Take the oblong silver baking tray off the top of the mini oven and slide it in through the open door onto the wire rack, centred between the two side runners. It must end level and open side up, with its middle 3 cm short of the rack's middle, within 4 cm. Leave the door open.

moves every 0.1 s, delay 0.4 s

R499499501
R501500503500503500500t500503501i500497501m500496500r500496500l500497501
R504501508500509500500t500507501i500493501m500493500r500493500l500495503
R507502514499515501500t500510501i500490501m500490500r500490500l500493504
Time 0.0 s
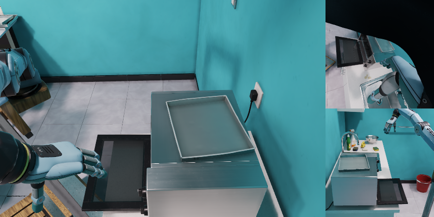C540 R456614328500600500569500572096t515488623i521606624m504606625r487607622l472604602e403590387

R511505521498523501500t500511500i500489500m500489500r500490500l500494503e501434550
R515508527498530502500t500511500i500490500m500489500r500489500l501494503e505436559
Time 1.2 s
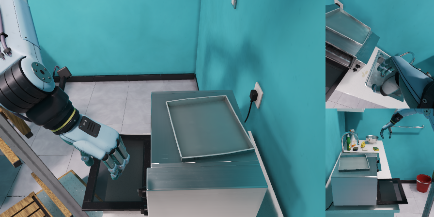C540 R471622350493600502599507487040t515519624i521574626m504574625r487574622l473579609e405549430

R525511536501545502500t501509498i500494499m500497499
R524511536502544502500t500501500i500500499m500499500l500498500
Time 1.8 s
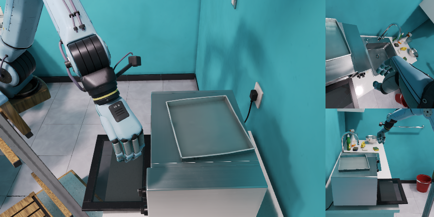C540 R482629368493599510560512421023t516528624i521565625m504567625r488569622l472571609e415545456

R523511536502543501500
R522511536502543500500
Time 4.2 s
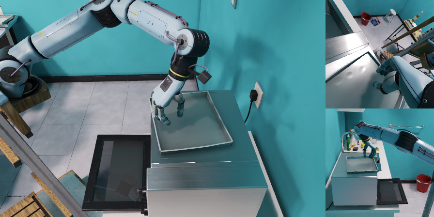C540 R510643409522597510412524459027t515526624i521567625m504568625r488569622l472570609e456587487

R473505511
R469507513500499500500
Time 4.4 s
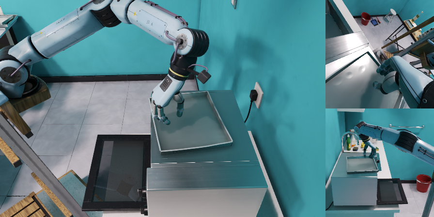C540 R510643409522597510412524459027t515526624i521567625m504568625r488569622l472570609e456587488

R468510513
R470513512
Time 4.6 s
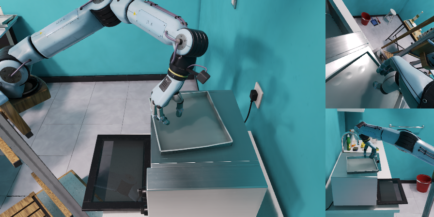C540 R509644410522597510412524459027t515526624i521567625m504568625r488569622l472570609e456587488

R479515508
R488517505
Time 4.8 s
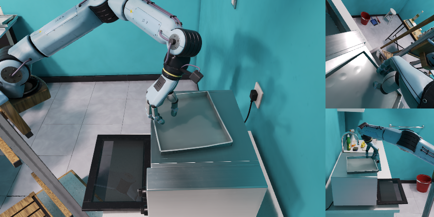C540 R504645412522597510412524459027t515526624i521567625m504568625r488569622l472570609e454585492

R495517502
R497516501
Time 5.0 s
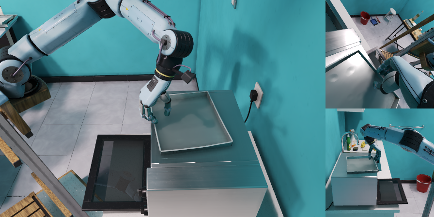C540 R499647414522597510413525458027t515526624i521567625m504568625r488569622l472570609e452583497

R498511501
R498505500
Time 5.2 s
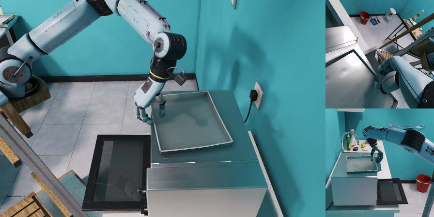C540 R496649415522597510413524458027t515526624i521567625m504568625r488569622l472570609e450582500

hold
hold
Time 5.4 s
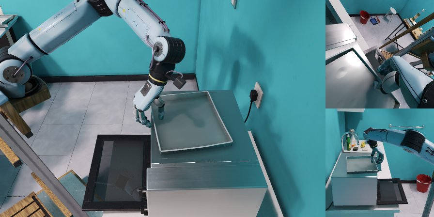C540 R495653416522597510413524458027t515526624i521567625m504568625r488569622l472570609e451583501

Rt500502500i500498500m500498500r500498500l500498500
Rt500505500i500495500m500495500r500495500l500495500
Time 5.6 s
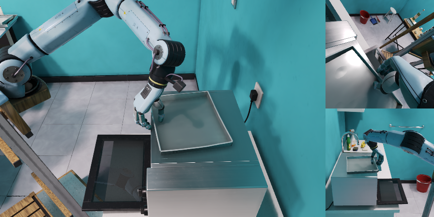C540 R495655416522597510412524458027t515526624i521568625m504568625r488569622l472570609e451584501

Ri500499500r500495500
Rt500505500m500495500r500495500l500495500
Rt500504500m500495500r500495500l500495500
Rt500504500m500495500r500495500l500495500
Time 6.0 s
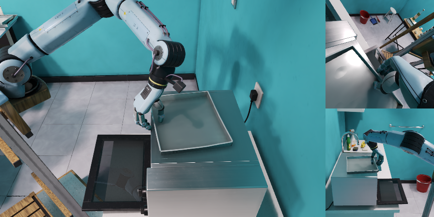C540 R495655416522597510412524458026t515526624i521567626m504567625r488568622l472570609e451584501

Rt500504500m500495500r500495500l500495500
Rt500504500m500495500r500495500l500495500
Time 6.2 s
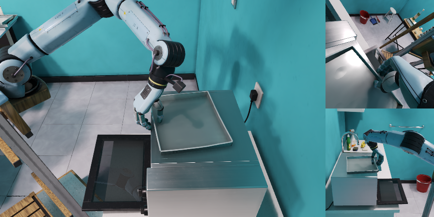C540 R495655416522597510412524458020t515530624i521567626m504564625r488564622l472566609e451584501

Rt500504500m500495500r500495500l500495500
Rt500504500m500495500r500494500l500495500
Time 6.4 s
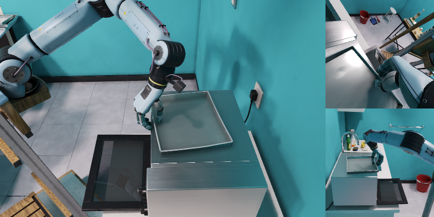C540 R495655416522597510412524458017t515532624i521567626m504561625r488561622l472563609e451584501

Rt500504500m500495500r500495500l501495500
Rt500505500
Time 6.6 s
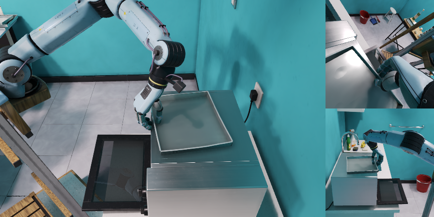C540 R495655416522597510412524458013t515534624i521567626m504558625r488558622l472560609e451584501

Rt500505498i500496499m500499499r500502500l500501500
Rt502521490i500487496m500495496
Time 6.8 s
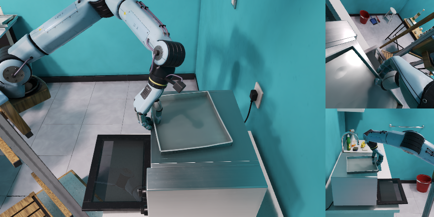C540 R495655416522597510412524458009t515537624i521567626m504555625r487555622l472557609e451584501

Rt505535480i499478492m501491494l500503500
Rt506538475i499474490m501486492
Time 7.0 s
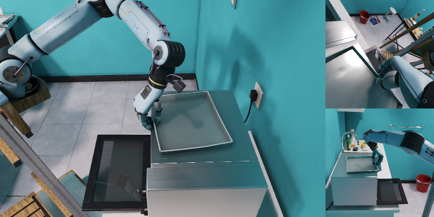C540 R495655416522597510412524458006t515538625i521567626m504552626r487552622l472554609e451584501

R500497501t505533479m502483491
R501490501t502529481m500481489
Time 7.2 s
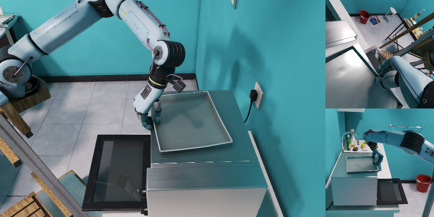C540 R495655416522597510412524458005t516540624i521567626m504552626r487552622l473554609e451584501

R500482501498500499500t498527483i500475490m498485491
R495473501497500499500t493521486i500475489m501491495e493492507
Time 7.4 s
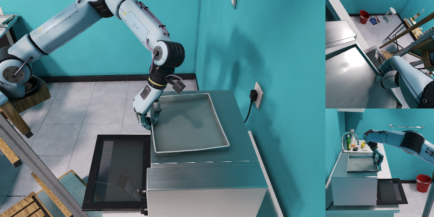C540 R494655416521597510412524458000t518548621i520564625m505555626r487554622l473556609e451584501

R489470501497500499500t490516491i499478491m500497499
R485472501497500499500t486512494i498482493m500500501
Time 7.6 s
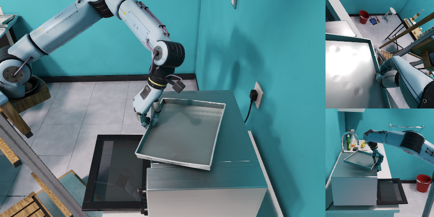C540 R495655416521597510412524458000t523553619i520564625m505550624r487554622l473556609e451584501

R484478500t488515491i501478491m501500500
R489486500t496525484i502478492m500498499r500498500l500498500
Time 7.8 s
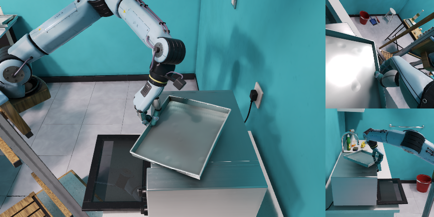C540 R495652416522597509412523458000t527553618i522564625m505544620r487554622l473556609e451583501

R493493500499500500500t497529480i501477491m500494497
R497497500m501494497
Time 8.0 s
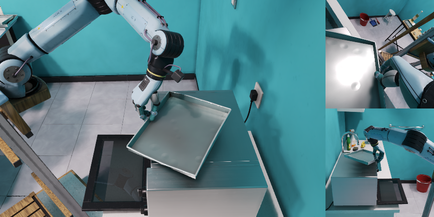C540 R493647416522597507412523458000t525553619i518563625m504543620r487554622l473556609e449581503

Rt496526482i501474490
Rt494525482i499474489
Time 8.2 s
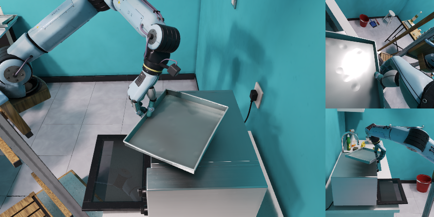C540 R491643416522597506413523457000t525552619i519563625m505545622r487554622l473556609e447579504

hold
R501501502499497500500
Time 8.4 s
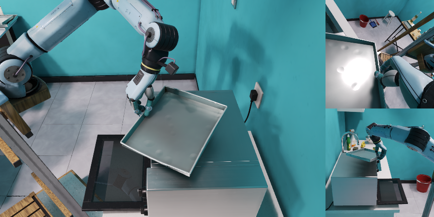C540 R490643416522597506412523457000t527555619i520564625m504543621r487553622l473555609e447578505

R506505505498491502500
R513510509496484503500
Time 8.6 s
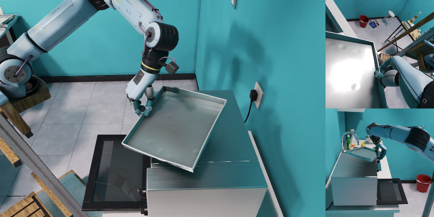C540 R490643416522597506412522457000t527555619i521564625m504543621r487552622l473554609e447578505

R520514511494479505500m501495496
R524517513493476505500
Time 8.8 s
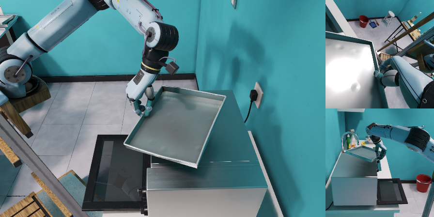C540 R490643416522597506412522457000t529554619i523564625m504543621r487552622l473554609e447578505

R525519512493476505500
R521520511494479504500
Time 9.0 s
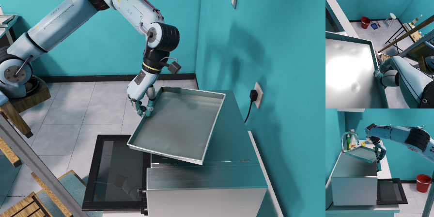C540 R492644417520598506415520452000t529554619i523564625m504543621r487552622l473554609e447579506

R514520507495486504500t491525482i496474488m499496497
R507515504497492502500
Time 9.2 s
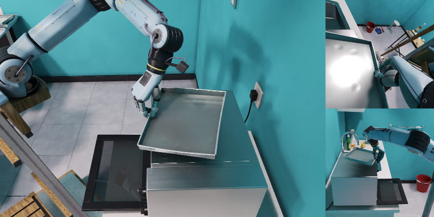C540 R495647418516599505421516441000t529554619i524564625m505543621r487552622l473554609e447580508

R503509502
Ri494474488m498496498
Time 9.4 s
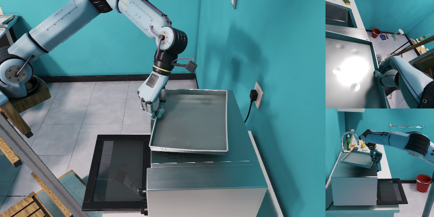C540 R500650421512599503430511429000t529554619i524564625m506543621r487552622l473554609e447583511

hold
hold
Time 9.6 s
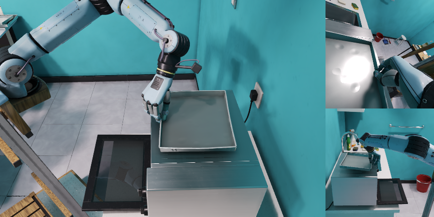C540 R502654421509600501436507424000t530554619i525563625m506544621r487552622l473554609e448586513

Rt492524484i500475490m501493496r500499500
R498499500500500500500t496524483i502477491m501498499
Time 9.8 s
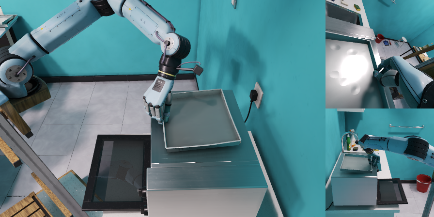C540 R503655422509600501437506422000t531553619i526563625m506544621r487552622l473554609e449587514

R496498500500501500500t496512492i503483494m500504501r500504500l499503500
R495498500501503500500t491487504i504496499m499515504r500511500l500508500
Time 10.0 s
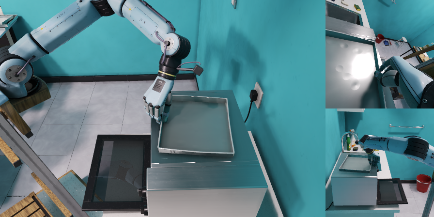C540 R503656422509600501437506422000t527556618i518563625m504542620r487552622l473554609e449587514

R495497499502508499500t488467509i504506501m499525506r500516500l500514500
R496497498503513498500t488464509i503509502m499518504l500512500
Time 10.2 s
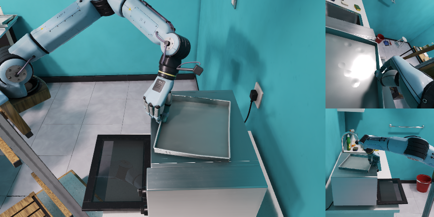C540 R503656422509600501437506422000t526557617i516561624m505541620r487552622l473554609e449587514

R497497497505520497500t486467505i503511502m500515502l500509500
R496498496506526496500t488479501
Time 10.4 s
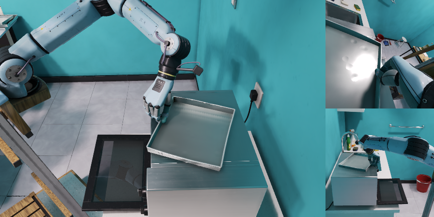C540 R502656422509600501437506423000t530560615i517560624m505541620r487553622l472555609e449587514

R496498496506530496500t495497500i501501500e513508476
R497499496506530495500t500506500
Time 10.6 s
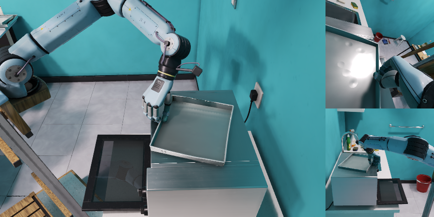C540 R502655422509600502433508426003t525542622i519562624m504558624r487564622l472564609e449587513

R498499497506529495500i500498500
R498499497505527494500
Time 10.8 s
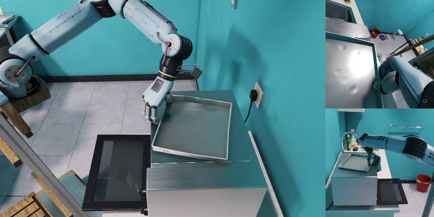C540 R502655421512599503425511435030t517522625i521569626m504565625r487568622l472569609e450588511

R498500497504523495500t501502500
R498500498503518496500i499500500
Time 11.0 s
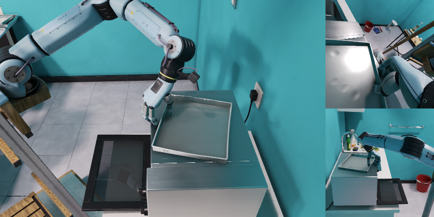C540 R501655421515599504415515450035t512519624i521569626m504568625r487568622l472570609e452589507

R498501499502511497500i499501500
hold
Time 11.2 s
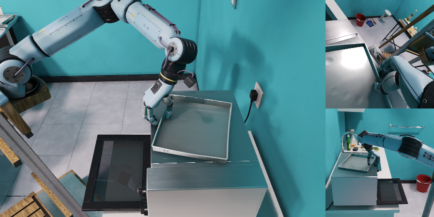C540 R501655420519598504408519466028t514524624i521568625m504568625r487568622l472570609e454590503

R499500501501502499500i500503500
hold
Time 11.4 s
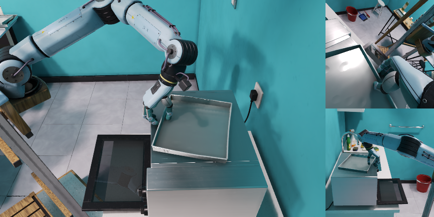C540 R501655419522597503405522479027t515525624i521567625m504568625r487568622l472570609e455590500

hold
R498500500i500503501
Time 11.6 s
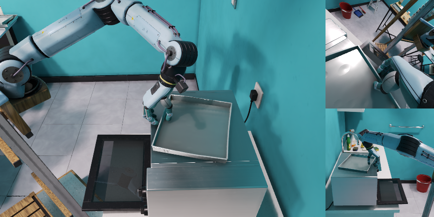C540 R501655419524597503404524485026t515525624i521566625m504568625r487568622l472570609e455590498

R498500501500501500500i500503501
R498499503500504500500i500504501
